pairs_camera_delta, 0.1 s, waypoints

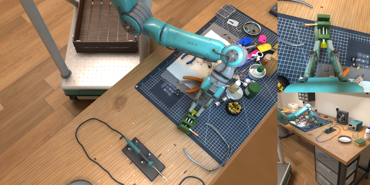R 211 65 888, -45 80 40, -83 -54 13, 16. Camera 858, -1 -45 -89

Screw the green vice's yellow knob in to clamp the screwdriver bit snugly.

position x=-6 y=-1 z=+2 rotation rx=-12.4 ry=+16.1 rz=-8.0 grip=-6
